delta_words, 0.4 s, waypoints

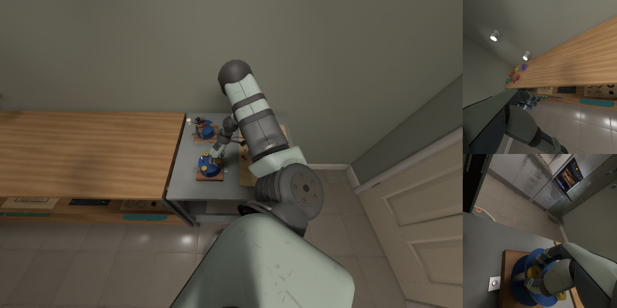R -63 644 404, 0 100 0, -72 0 -69, 21, tips 13 22 105, 20 55 106, 5 55 106, -8 34 56. L -533 312 -29, 0 100 0, 81 0 -59, 81, tips 13 10 103, 18 -89 104, 3 -89 105, -11 -90 102. Base. Head -54 55. Camera 734, 0 82 57, 100 0 0

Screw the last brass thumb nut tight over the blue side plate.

R right 0 cw 10 close 19t502522492i499489496m499490495r500500497 B500500500
